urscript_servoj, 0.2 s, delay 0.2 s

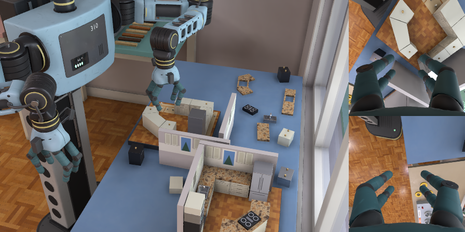R joints 84 96 -72 133 99 -98 28, 326 -351 227, 0 0 -100, 99 16 0, 56, tips 19 -36 131, 19 36 131, -19 36 131, -19 -36 131. L joints 85 44 -84 130 -93 92 144, 343 101 173, 3 -2 -100, 52 85 -1, 50, tips 19 33 131, 19 -33 131, -19 -33 131, -19 33 131. Torso joints 703. Base. Camera 950 -786 894, -44 68 -59, 84 54 0
servoj([1.4699, 1.6747, -1.2602, 2.3188, 1.7228, -1.7152, 0.4926]) # right
rq_move(128) # right
set_thumb([0.019, -0.036, 0.131]) # right
set_index([0.019, 0.036, 0.131]) # right
set_middle([-0.019, 0.036, 0.131]) # right
set_ring([-0.019, -0.036, 0.131]) # right
servoj([1.4787, 0.7758, -1.4733, 2.2774, -1.6251, 1.6113, 2.5217]) # left
rq_move(140) # left
set_thumb([0.019, 0.033, 0.131]) # left
set_index([0.019, -0.033, 0.131]) # left
set_middle([-0.019, -0.033, 0.131]) # left
set_ring([-0.019, 0.033, 0.131]) # left
set_torso([0.703])
set_base([0.000, 0.000, 0.0000])

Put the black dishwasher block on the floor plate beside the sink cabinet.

servoj([1.4711, 1.6735, -1.2590, 2.3168, 1.7248, -1.7167, 0.4921]) # right
rq_move(127) # right
set_ring([-0.019, -0.037, 0.131]) # right
servoj([1.4343, 0.6353, -1.4928, 2.3706, -1.8685, 1.3341, 2.1999]) # left
rq_move(139) # left
set_ring([-0.019, 0.034, 0.131]) # left
set_torso([0.702])
set_base([0.000, 0.000, -0.0001])
